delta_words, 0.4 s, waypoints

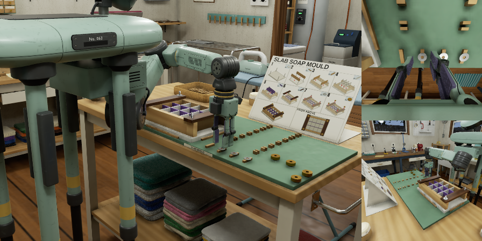R 144 459 1222, 0 100 0, 67 0 -74, 40. Base. Camera 1354, 0 31 95, 100 -1 0

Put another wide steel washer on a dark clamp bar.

R right 1 down 17 ccw 1 B500500500
